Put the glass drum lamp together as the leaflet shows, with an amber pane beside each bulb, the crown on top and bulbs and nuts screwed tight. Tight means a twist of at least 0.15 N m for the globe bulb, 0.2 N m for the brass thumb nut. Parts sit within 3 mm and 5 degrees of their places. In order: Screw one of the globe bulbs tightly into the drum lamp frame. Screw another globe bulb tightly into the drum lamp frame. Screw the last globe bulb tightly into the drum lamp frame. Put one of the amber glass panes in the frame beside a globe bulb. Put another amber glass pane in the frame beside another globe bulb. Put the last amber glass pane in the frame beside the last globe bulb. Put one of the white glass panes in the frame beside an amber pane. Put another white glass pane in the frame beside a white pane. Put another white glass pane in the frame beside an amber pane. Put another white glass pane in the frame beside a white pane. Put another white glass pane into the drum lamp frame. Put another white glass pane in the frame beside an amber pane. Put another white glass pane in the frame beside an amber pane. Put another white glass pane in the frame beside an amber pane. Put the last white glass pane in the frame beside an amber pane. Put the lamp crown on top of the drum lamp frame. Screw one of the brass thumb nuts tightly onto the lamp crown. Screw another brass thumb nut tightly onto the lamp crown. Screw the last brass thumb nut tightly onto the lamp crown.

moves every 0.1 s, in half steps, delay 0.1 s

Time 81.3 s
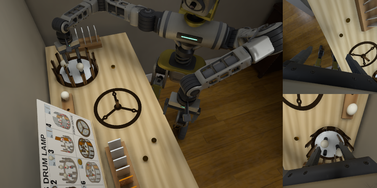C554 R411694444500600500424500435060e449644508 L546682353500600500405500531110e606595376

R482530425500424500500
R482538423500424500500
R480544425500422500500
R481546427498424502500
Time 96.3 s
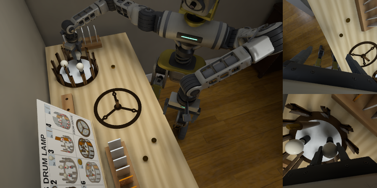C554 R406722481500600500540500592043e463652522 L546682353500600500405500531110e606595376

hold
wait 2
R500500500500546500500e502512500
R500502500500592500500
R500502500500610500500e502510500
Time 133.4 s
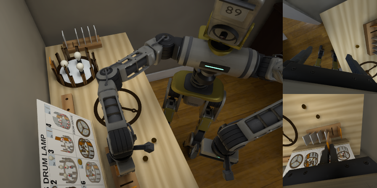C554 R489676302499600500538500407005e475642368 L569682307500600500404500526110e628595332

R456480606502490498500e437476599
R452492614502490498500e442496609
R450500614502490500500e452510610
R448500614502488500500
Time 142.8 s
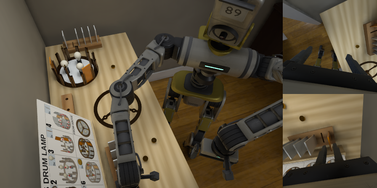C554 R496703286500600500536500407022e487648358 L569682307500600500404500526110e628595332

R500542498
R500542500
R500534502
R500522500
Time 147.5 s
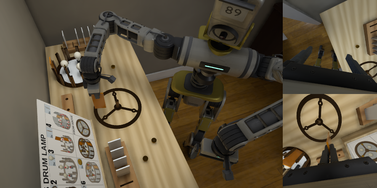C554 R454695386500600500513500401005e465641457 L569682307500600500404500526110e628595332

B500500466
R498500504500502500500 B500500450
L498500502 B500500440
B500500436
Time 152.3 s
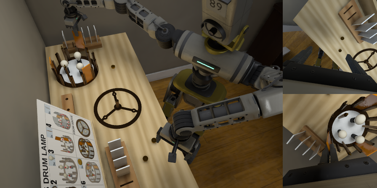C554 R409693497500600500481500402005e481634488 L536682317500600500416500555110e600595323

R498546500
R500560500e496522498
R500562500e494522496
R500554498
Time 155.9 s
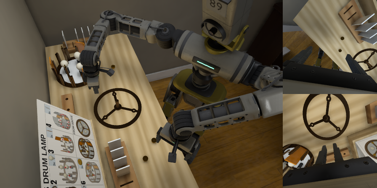C554 R452696393499600500517500401022e465645467 L536682317500600500416500555110e600595323

R547500382500488500500e475530381
R547500382500488500500e485522379
R549500382500488500500e495516380
R549502382498488500500
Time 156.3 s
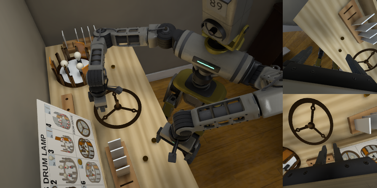C554 R463696367500600501525501403022e459652441 L536682317500600500416500555110e600595323

R550500384498488500500
R548502388500488500500
R541512405498490500500
R531522428498494500500
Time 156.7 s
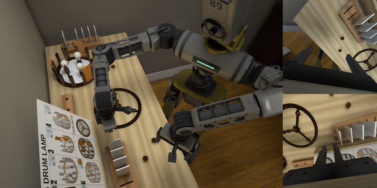C554 R473696342500600501533501406022e463655415 L536682317500600500416500555110e600595323

R515528459498496500500
R505526484
R500518498
hold
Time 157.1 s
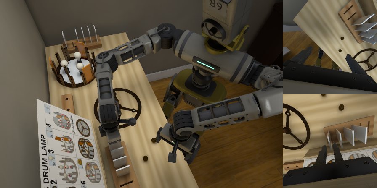C554 R476702335500600500535500406022e467657405 L536682317500600500416500555110e600595323

hold
hold
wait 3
R502516502
R504532502
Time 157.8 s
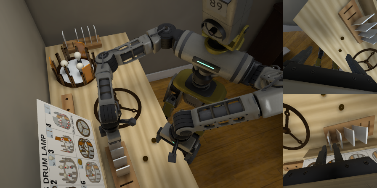C554 R476702335500600500535500407022e467657406 L536682317500600500416500555110e600595323

R502542502
R502544500
R500536500
R500522500
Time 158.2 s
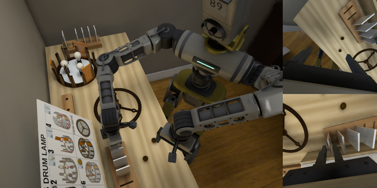C554 R477710335500600500535500406022e467660406 L536682317500600500416500555110e600595323

R500510500
hold
hold
R500500500502500500478
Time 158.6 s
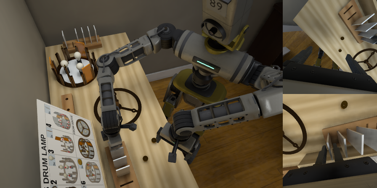C554 R477713335500600500536500407022e467662407 L536682317500600500416500555110e600595323

hold
hold
hold
hold
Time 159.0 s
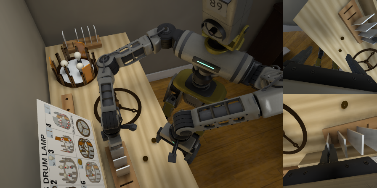C554 R477714335500600501536501407005e468662406 L536682317500600500416500555110e600595323

hold
R500480500
R498456500
R496432504
R493420511
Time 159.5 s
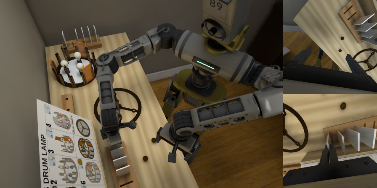C554 R477707335500600500536500407005e467660406 L536682317500600500416500555110e600595323

R482416529
R468422551e475456544
R453434574e469454572
R444446590e472466586
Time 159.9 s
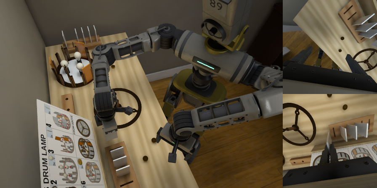C554 R471690343499600500536500407005e463652411 L536682317500600500416500555110e600595323

R439454599500502500500e479478594
R437458601e487484593
R437466603e493482599
R436472605e501484594
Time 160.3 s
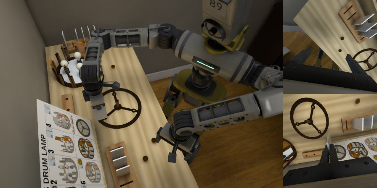C554 R458680365499600500535500406005e459646431 L536682317500600500416500555110e600595323

R434478605
R434482605502502500500
R436490605
R434494605500502500500
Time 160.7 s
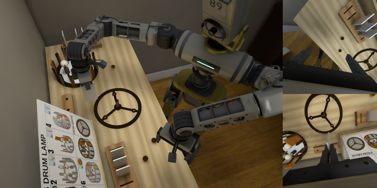C554 R444676388500600500534500406005e460643452 L536682317500600500416500555110e600595323

R434498605
R434498607
R434500607
R434502605
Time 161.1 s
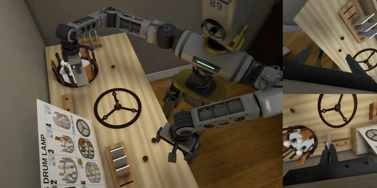C554 R430676411500600500533500406005e466642468 L536682317500600500416500555110e600595323

R435506603500502500500
R439514599
R454534578
R469550548
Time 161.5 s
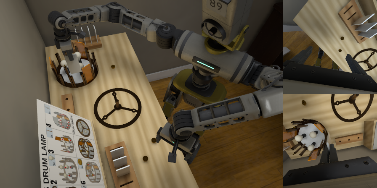C554 R416678433500600500533499405005e470640476 L536682317500600500416500555110e600595323

R486546521
R496532506
R500516500
hold
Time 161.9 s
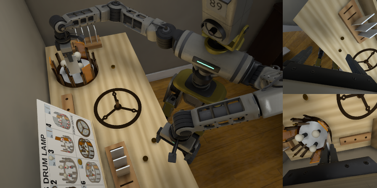C554 R414687437500600500533500406005e472640479 L536682317500600500416500555110e600595323

hold
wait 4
R502510498
R502522498
R502526500
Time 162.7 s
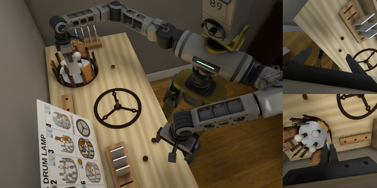C554 R414688437500600500533500406005e472640479 L536682317500600500416500555110e600595323

R500526502
R500528502
R500532500
R500546500
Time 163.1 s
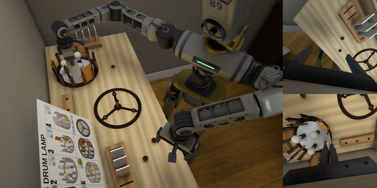C554 R414694437500600500533500405005e472640479 L536682317500600500416500555110e600595323

R500560500
R500560500
R500552500
R500538500
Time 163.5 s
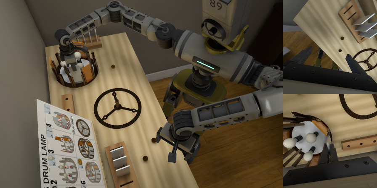C554 R414706437500600500533500405005e472640479 L536682317500600500416500555110e600595323

R500526500
R500518500
R500516500
hold
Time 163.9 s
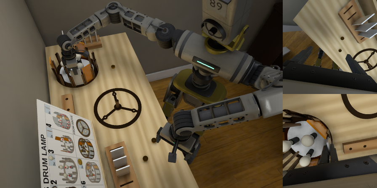C554 R414712437500600500533500406005e471641478 L536682317500600500416500555110e600595323

hold
hold
R500500500500500500510
hold
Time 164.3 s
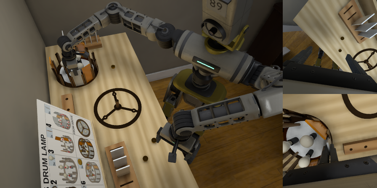C554 R414713437500600500533500406005e471641477 L536682317500600500416500555110e600595323

hold
R500496500
R500480500
R500458498
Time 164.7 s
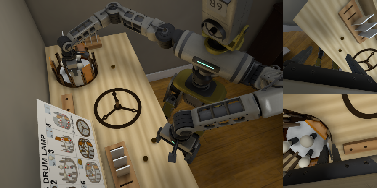C554 R414713437500600500533500406015e471641477 L536682317500600500416500555110e600595323

R504438494
R511428485
R527442456
R545464425500500500507
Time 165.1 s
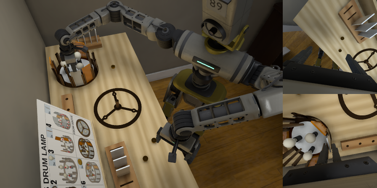C554 R415701435500600500533500405015e472640479 L536682317500600500416500555110e600595323

R555484404
R560496395
R562500393
R562500393500498498500
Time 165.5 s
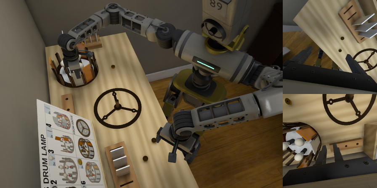C554 R426696416499600500533500405022e469642474 L536682317500600500416500555110e600595323

R562500393e469518438
R562500393e471512430
R562500393
R562500395500498500500
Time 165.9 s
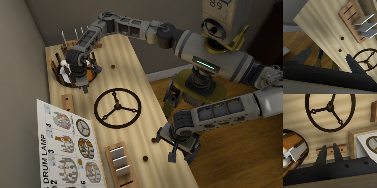C554 R439696393500600500533500406022e463645461 L536682317500600500416500555110e600595323

R562500395
R560500395
R560500393
R562502393
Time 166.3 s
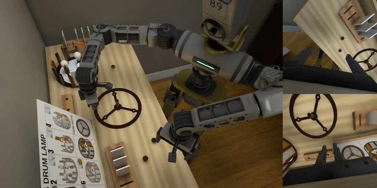C554 R453696370500600500534500406022e459649441 L536682317500600500416500555110e600595323

R562502393
R562500393
R562498395498498500500
R562500395
